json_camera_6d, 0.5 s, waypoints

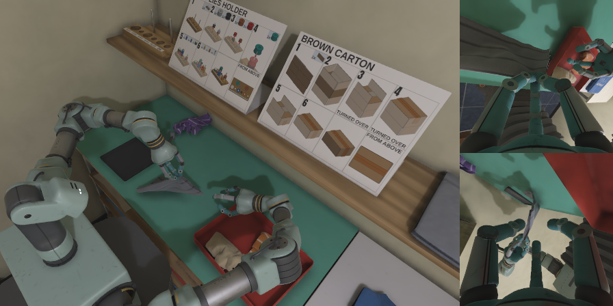R -36 173 1116, -85 -2 53, -41 65 -64, 43, tips 0 -29 147, 25 15 147, -26 15 147. L -194 79 1104, 36 73 58, 91 -42 -4, 0, tips 0 5 148, 5 -3 148, -9 -8 148. Base. Camera 1043, 6 -70 -71
{"right": {"position": [-0.036, 0.173, 1.116], "rotation": [0.334, 0.759, 0.560, -0.410, 0.651, -0.638], "gripper": 0.043, "thumb": [0.000, -0.029, 0.147], "index": [0.025, 0.015, 0.147], "middle": [-0.026, 0.015, 0.147]}, "left": {"position": [-0.194, 0.079, 1.104], "rotation": [-0.216, -0.539, 0.815, 0.908, -0.417, -0.035], "gripper": 0.000, "thumb": [0.000, 0.005, 0.148], "index": [0.005, -0.003, 0.148], "middle": [-0.009, -0.008, 0.148]}, "base": [0.000, 0.000, 0.000]}

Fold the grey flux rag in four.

{"right": {"position": [-0.036, 0.170, 1.117], "rotation": [0.322, 0.771, 0.549, -0.406, 0.637, -0.656], "gripper": 0.043, "thumb": [0.000, -0.029, 0.147], "index": [0.025, 0.015, 0.147], "middle": [-0.026, 0.015, 0.147]}, "left": {"position": [-0.194, 0.077, 1.102], "rotation": [-0.216, -0.533, 0.818, 0.906, -0.421, -0.035], "gripper": 0.044, "thumb": [0.000, -0.026, 0.127], "index": [-0.029, 0.017, 0.115], "middle": [0.027, 0.015, 0.116]}, "base": [0.000, 0.000, 0.000]}
